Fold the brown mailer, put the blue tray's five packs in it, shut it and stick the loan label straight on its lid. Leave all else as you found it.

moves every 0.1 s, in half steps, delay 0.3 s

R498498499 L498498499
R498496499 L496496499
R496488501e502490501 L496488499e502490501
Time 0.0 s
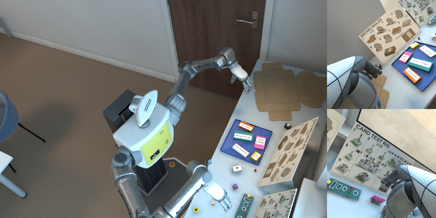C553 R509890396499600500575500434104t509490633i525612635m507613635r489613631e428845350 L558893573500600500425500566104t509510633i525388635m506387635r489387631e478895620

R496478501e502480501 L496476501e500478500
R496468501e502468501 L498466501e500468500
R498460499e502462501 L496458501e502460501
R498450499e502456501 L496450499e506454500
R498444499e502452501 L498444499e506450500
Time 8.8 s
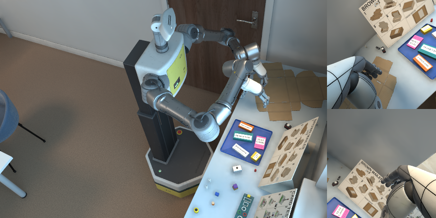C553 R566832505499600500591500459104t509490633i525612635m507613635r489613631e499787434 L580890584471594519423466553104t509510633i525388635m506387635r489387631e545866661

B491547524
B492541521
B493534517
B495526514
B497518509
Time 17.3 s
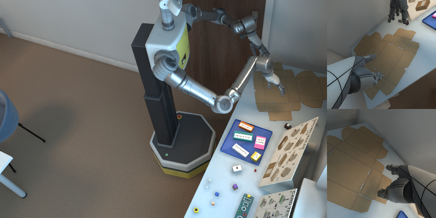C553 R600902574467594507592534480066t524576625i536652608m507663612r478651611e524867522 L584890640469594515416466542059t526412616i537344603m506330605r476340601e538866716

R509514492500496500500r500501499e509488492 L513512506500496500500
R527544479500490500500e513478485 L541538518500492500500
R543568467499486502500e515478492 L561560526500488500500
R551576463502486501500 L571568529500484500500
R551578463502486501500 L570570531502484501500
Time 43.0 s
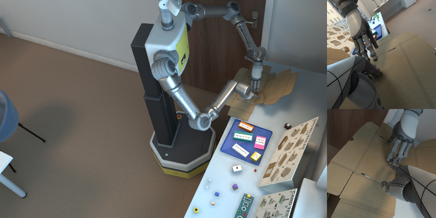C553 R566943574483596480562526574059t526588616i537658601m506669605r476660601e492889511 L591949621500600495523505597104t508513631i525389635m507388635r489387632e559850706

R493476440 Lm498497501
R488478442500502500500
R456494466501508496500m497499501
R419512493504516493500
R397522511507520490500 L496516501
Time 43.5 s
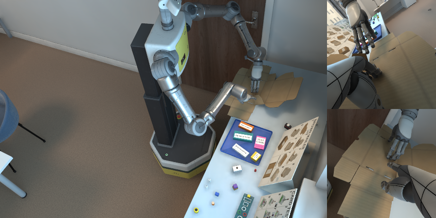C553 R560937564484597480562525574060t526588616i537658601m508670604r475660600e486888502 L591949621500600495522505597104t508513631i525389635m507388635r489387632e559850706

R396522522508522488500 Lm497496501
R399524533507522490500m501501500
R404524543505520489500 Lt500501500
R407522554505520489500 Lt500501500
R416518559505518489500 Lm498496500
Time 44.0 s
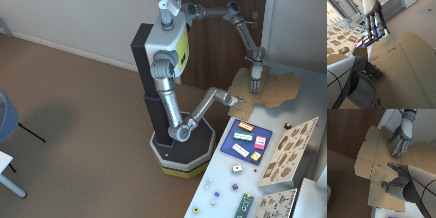C553 R537940566490599489576515564060t526588616i537658601m506670605r475660600e455895501 L590949621500600495523505597104t508514631i525389635m506388636r489387632e558850706

R446510543504512493500
Lm499495500
hold
hold
hold
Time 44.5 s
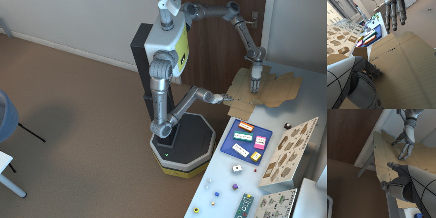C553 R521944577497600493584507554060t526588616i537658601m506670605r475660600e433899513 L590949621500600495523504597104t508514631i525389635m506387635r489387632e559851706

R498500499 Lt500499500
R498502499
R497502497
Lt500501500
Lt500500501
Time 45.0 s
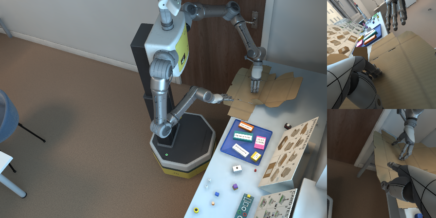C553 R521944577496600493584507554060t526588616i537658601m506670605r475660600e433899513 L591949621500600495522504597104t508514631i525389635m506387635r489387632e559851706

Lt500499500m499496501
Lt500500499
R500500500e516494480 Lt500499500
Re545482445
Re572470419
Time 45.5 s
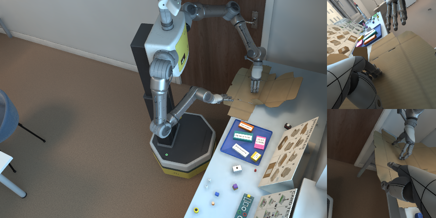C553 R520944576496600493584507554060t526588616i537658601m506670605r475660600e433899512 L591949621500600496522504597104t508514631i525389635m506387635r489387632e559850706

R501500498e583462414
Re588458421
Re591454431 Lm499496502
Re593450438
Re597448447
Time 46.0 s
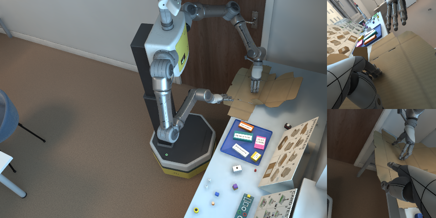C553 R521944576497600493584507554060t526588616i537658601m506670605r475660600e445894499 L591949621500600495522504597104t508514631i525389635m507387635r489387632e559850706

Re598446456 Lm498495501
Re600442465
R500498500e599440475 Lm498495500
R490502512502502501500e575462493
R463512541506510495500e515520527
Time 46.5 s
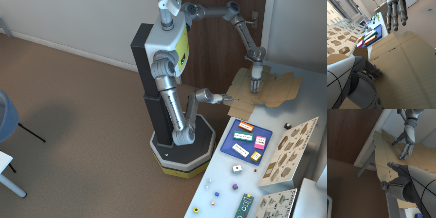C553 R520944576497600493584507554060t526588616i537658601m506670605r475660600e474879483 L591949621500600495522505597104t508514631i525389635m507387636r489387632e558850706

R442520571507516492500e462568560
R440526591507520490500r501500501e442588583
R452530601508520488500e446584599
R463536604508520488500e450576606
R477546600508520488500e454564607
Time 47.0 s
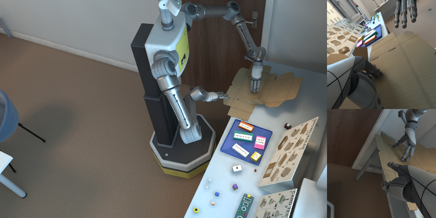C553 R513947586500600496588501547060t526588616i537658601m506670605r475660600e479881487 L591949621500600495522505597104t508514631i525389635m506387635r489387632e558850706

R495562590508520488500e463552604
R509576578508520488500e473540598 Lm499496500
R523586565508518488500e481530592
R540578547507516490500e498518579
R570546518e527504543
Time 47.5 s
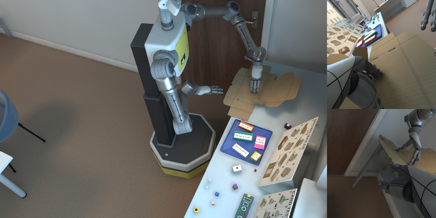C553 R508962614512599502595488528060t526588616i537658601m506670605r476660601e465901519 L591949621500600495522505597104t508514631i525389635m506387635r489387632e559851706

R576502495e541494508
R549460489e531492486
R514436494499500502500e514494481
R504428493498500506500e513494485
R511424491497500512500r499502497e520492487
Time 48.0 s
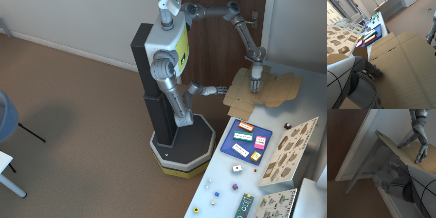C553 R521971619516599504596483521060t526588616i537658601m506670605r476660601e468903529 L591949621500600496522504597104t508514631i525389635m507387635r489387632e559850706

R523420486494500519500e534488489
R535420479495502526500r498505493e548486493 Lm499497502
R547428474494500529500r499506492e562480493
R555440470491498531500r498508489e579470492 Lm500498502
R556456471492498529500r498509488e578468496 Lm502499501
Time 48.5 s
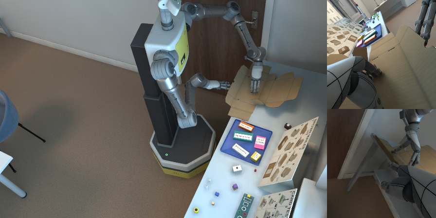C553 R525951616502600501598498520060t526588616i537658601m506670605r476655607e476900525 L591949621500600496522504597104t508514631i525389635m505386635r489387632e559850706

R553472474493500525500r497509486e565472500 Lm502501501
R547486476494500521500r496509486 Lm503502501
R542496479494500519500r496507488
R537500482494500521500r495506489 Lm504503501
R529500486494502519500 Lm504504501
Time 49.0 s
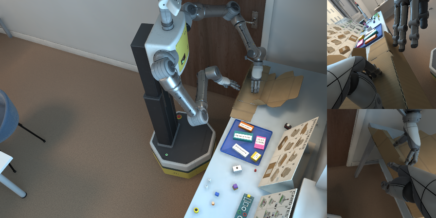C553 R536941610476597496595524521060t526588616i537658601m506670605r477660602e492893524 L591949621500600495521504598104t508513631i525389635m504384635r489387632e559850706

R517500490497502512500r495503492 Lm505504501
Rr494504491 Lm505505501
R508506494r493504491 Lm505506501
Rr492504491
Rr492504490 Lm504507502
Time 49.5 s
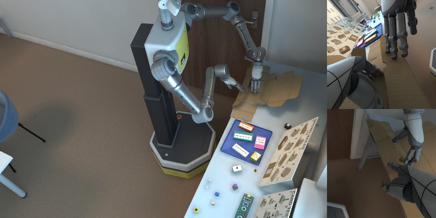C553 R541940608466594493592534520060t526588616i537658601m506670605r478661600e497891525 L591949621501600496521504598104t508513631i525389635m505384635r489387632e559850706

Rm499500500r491505489 Lm504507502
Rr491505487 Lm504508502
Rr490506486
Lm503509502
R497502497500502500500r491504491
R475498507504502487500r491504492 Lm503510502
